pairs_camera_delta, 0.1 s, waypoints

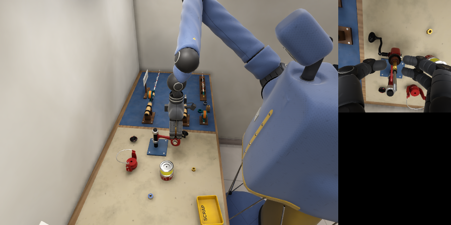R 30 89 965, 0 79 61, -2 61 -79, 33, tips 0 -29 159, 15 27 160, -15 27 160. Camera 781, 0 -79 -61

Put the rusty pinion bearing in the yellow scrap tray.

position x=+0 y=+7 z=+6 rotation rx=-0.1 ry=+0.1 rz=-0.1 grip=+1 thumb thumb_x=+0 thumb_y=+1 thumb_z=+0 index index_x=+0 index_y=+0 index_z=+0 middle middle_x=+0 middle_y=+0 middle_z=+0
